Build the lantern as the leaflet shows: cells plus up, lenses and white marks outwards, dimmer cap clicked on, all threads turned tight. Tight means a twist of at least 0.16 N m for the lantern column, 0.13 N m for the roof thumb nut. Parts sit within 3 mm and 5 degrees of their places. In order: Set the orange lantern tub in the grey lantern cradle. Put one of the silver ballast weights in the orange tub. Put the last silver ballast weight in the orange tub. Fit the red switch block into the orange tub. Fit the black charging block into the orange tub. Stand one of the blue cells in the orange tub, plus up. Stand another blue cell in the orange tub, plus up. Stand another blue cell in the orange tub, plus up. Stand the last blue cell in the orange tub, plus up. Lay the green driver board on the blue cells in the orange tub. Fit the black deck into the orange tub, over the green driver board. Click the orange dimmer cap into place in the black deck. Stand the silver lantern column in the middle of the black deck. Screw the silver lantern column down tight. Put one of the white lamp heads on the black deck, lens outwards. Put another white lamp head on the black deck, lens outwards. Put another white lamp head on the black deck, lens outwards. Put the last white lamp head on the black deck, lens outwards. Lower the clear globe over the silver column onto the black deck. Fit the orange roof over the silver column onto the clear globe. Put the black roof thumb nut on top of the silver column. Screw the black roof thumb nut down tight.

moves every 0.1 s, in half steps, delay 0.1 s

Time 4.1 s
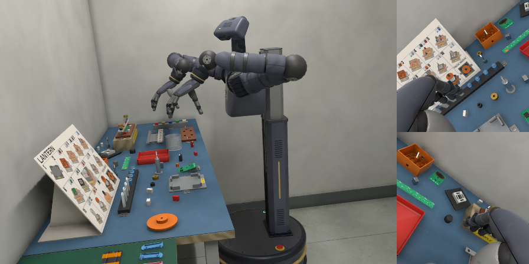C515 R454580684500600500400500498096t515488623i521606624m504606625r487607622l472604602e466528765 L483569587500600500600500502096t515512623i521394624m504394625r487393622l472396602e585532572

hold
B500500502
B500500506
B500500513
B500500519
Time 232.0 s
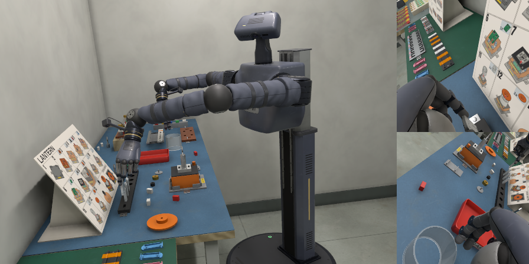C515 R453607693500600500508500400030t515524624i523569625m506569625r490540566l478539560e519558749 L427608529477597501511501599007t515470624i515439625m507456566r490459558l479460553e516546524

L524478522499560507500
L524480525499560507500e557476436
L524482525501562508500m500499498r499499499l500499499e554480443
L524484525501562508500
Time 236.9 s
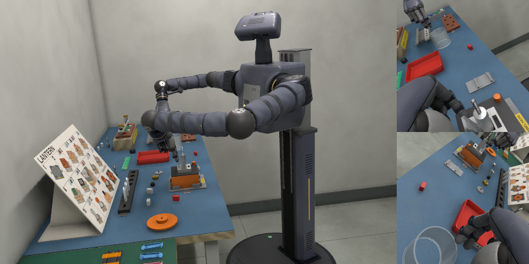C515 R453607693500600500508500400030t515524624i523569625m506569625r490540566l478539560e519558749 L471607571525597506509504400008t515470624i515439625m507455562r490458556l478458551e528564509

hold
L502500501
hold
hold
L500502500499500502500t501491497i501509497r500499500
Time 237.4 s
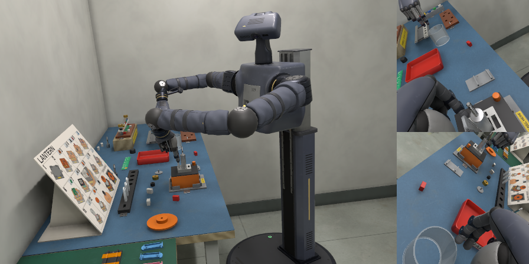C515 R453607693500600500508500400030t515524624i523569625m506569625r490540566l478539560e519558749 L472608571522597504509502400008t515470624i515439625m507455562r490458556l478458551e529563508

Lt500498500i500502500r500499500
Lt500501500i500499500r500501500
Lt500502500i500498500r500501500
Lt500503500i500497500
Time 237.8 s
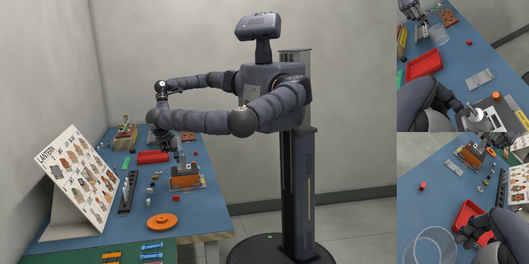C515 R453607693500600500508500400030t515524624i523569625m506569625r490540566l478539560e519558749 L472608571522598504509502400011t515472624i515437626m507455562r490458556l478458551e529563508

L500498500t500505500i500494500m500500501r500500501l500500501
L497486500i500494500m500501505r500500503l500501504
L493470499t500502500m500500507r500501504l500501503
L484456497500500503500m500500506r500501507l501502505
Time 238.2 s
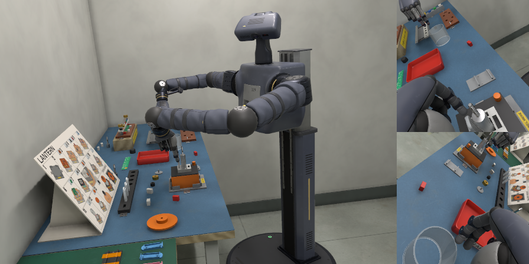C515 R453607693500600500508500400030t515524624i523569625m506569625r490540566l478539560e519558749 L471605571522598504509502400018t515476624i515431626m507456567r490459559l478459554e529562508

L474452494500500510500m499500506l500500503
L455466486496500520500m499501504r500500504l500500503
L434486480494500529500m500501504r500500502l500500502e488484511
L422502478496500533500m500500502e486492514
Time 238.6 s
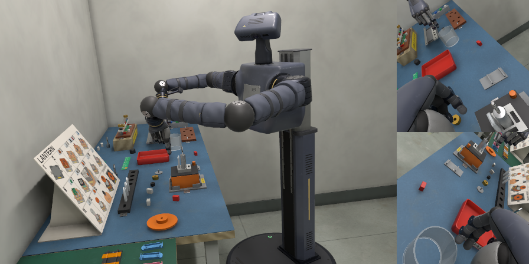C515 R453607693500600500508500400030t515524624i523569625m506569625r490540566l478539560e519558749 L461598569508600502509501400018t515476624i515430626m506457573r490460565l478460558e526558510

L421512477496500533500r500500501
L424518476495500535500l501500501
L424522476497500536500
L424528476497500536500l501501501
